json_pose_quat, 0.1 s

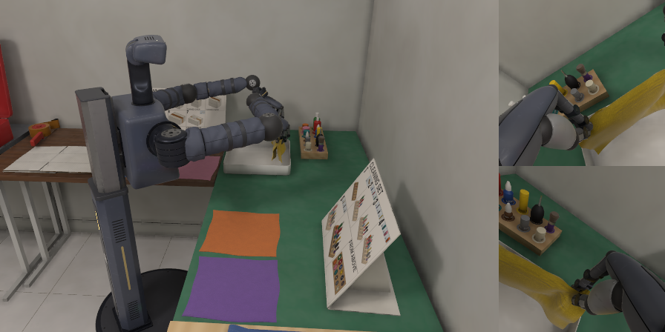R 627 8 149, 9 11 -99, 88 -48 3, 0, tips 14 37 126, 24 50 126, 7 54 127, -10 43 57, -22 42 51. L 711 177 155, -5 -14 -99, -84 54 -3, 0, tips 13 -41 124, 22 -45 124, 6 -53 126, -10 -43 56, -22 -42 51. Base. Camera -289 -1351 842, 44 78 -45, 87 -49 -1
{"right": {"position": [0.627, 0.008, 0.149], "rotation": [0.022, -0.858, -0.508, -0.067], "gripper": 0.000, "thumb": [0.014, 0.037, 0.126], "index": [0.024, 0.050, 0.126], "middle": [0.007, 0.054, 0.127], "ring": [-0.010, 0.043, 0.057], "little": [-0.022, 0.042, 0.051]}, "left": {"position": [0.711, 0.177, 0.155], "rotation": [0.052, 0.478, -0.875, 0.049], "gripper": 0.000, "thumb": [0.013, -0.041, 0.124], "index": [0.022, -0.045, 0.124], "middle": [0.006, -0.053, 0.126], "ring": [-0.010, -0.043, 0.056], "little": [-0.022, -0.042, 0.051]}, "base": [0.000, 0.000, 0.000]}

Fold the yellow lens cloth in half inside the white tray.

{"right": {"position": [0.626, 0.005, 0.150], "rotation": [0.016, -0.871, -0.486, -0.067], "thumb": [0.016, 0.051, 0.122], "index": [0.022, 0.044, 0.124], "middle": [0.006, 0.047, 0.124], "ring": [-0.011, 0.043, 0.056], "little": [-0.021, 0.042, 0.052]}, "left": {"position": [0.724, 0.169, 0.153], "rotation": [0.053, 0.471, -0.879, 0.048], "thumb": [0.017, -0.059, 0.117], "index": [0.021, -0.039, 0.121], "middle": [0.005, -0.044, 0.121], "little": [-0.021, -0.041, 0.051]}}
